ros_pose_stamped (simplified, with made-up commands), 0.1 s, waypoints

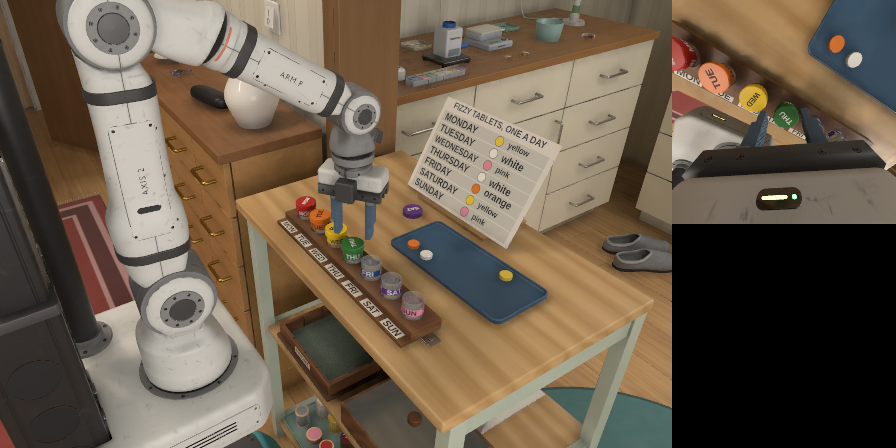R 382 -26 78, 0 0 -100, 58 -82 0, 47. Base. Camera -87 -713 627, 45 71 -54, 84 -54 -2
pose: {position: {x: 0.3820, y: -0.0262, z: 0.0783}, orientation: {x: -0.953, y: -0.302, z: -0.002, w: 0.000}}
gripper: {position: 0.0469}
base: {forward: 0.0000, left: 0.0000, turn_left: 0.000}

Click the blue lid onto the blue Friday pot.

pose: {position: {x: 0.4215, y: 0.0217, z: 0.0968}, orientation: {x: -0.951, y: -0.308, z: -0.001, w: 0.002}}
gripper: {position: 0.0533}
base: {forward: 0.0004, left: 0.0000, turn_left: 0.000}
